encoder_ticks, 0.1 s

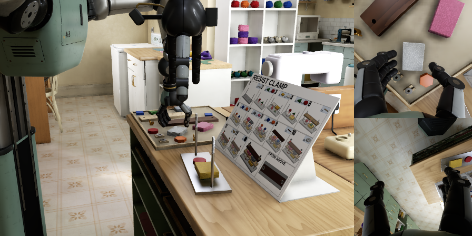R joints 150 56 -139 113 -83 29 46, 455 -371 343, 0 0 -100, 0 100 0, 126, tips 0 -75 145, 23 74 147, 0 74 147, -23 74 147. L joints 101 43 -133 124 -68 -21 -35, 409 300 60, 10 24 -96, 92 -39 0, 70, tips 0 45 145, 23 -43 146, 0 -43 146, -23 -43 146. Torso joints 815. Base. Camera 471 -995 461, -4 96 -28, 100 4 0
3751,2681,467,3335,1107,2375,2566,126,0,-75,145,23,74,147,0,74,147,-23,74,147,3203,2532,533,3457,1274,1814,1651,70,0,45,145,23,-43,146,0,-43,146,-23,-43,146,815,0,0,2048

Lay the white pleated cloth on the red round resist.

3750,2682,467,3336,1107,2374,2567,126,0,-75,145,23,74,147,0,74,147,-23,74,147,3152,2536,557,3431,1267,1785,1637,70,0,45,145,23,-43,146,0,-43,146,-23,-43,146,816,0,0,2048
